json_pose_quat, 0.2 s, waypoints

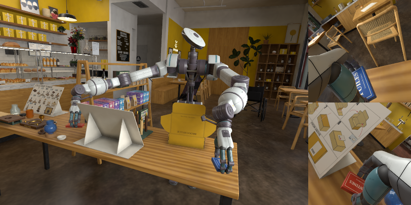R 785 -761 82, 1 0 -100, 95 30 1, 50, tips 22 21 153, 30 91 154, 6 92 154. L 1032 203 79, 1 0 -100, -98 -20 0, 95, tips 21 2 154, 30 -113 155, 6 -114 154. Base. Camera 1881 58 530, -95 -22 -21, -23 97 4
{"right": {"position": [0.785, -0.761, 0.082], "rotation": [0.003, 0.592, 0.806, 0.004], "gripper": 0.050, "thumb": [0.022, 0.021, 0.153], "index": [0.030, 0.091, 0.154], "middle": [0.006, 0.092, 0.154]}, "left": {"position": [1.032, 0.203, 0.079], "rotation": [0.000, -0.773, 0.634, -0.003], "gripper": 0.095, "thumb": [0.021, 0.002, 0.154], "index": [0.030, -0.113, 0.155], "middle": [0.006, -0.114, 0.154]}, "base": [0.000, 0.000, 0.000]}

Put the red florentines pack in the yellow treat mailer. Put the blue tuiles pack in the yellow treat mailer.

{"right": {"position": [0.785, -0.761, 0.129], "rotation": [0.002, 0.592, 0.806, 0.005], "gripper": 0.035, "thumb": [0.022, 0.030, 0.152], "index": [0.029, 0.085, 0.153], "middle": [0.006, 0.088, 0.153]}, "left": {"position": [1.025, 0.217, 0.120], "rotation": [-0.002, -0.759, 0.651, -0.004], "gripper": 0.080, "thumb": [0.021, -0.006, 0.155], "index": [0.030, -0.107, 0.156], "middle": [0.006, -0.111, 0.154]}}
